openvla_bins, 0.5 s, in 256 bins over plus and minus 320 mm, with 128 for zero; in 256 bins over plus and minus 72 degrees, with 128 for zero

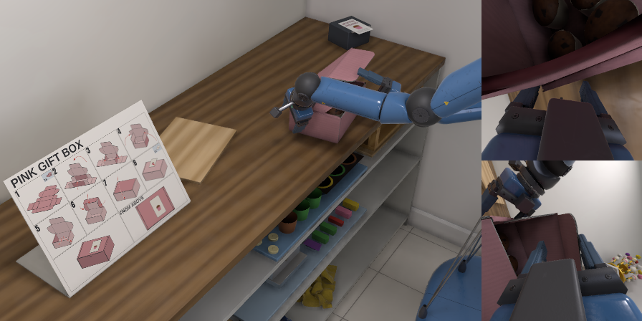R 338 -230 1880, -90 -43 -5, 34 -65 -68, 65. L 158 -133 1956, -12 31 94, 33 91 -26, 78. Base. Camera 1105, 0 -81 -59

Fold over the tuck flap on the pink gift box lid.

131 121 120 118 145 114 238 128 128 128 128 128 128 212 128 128 128
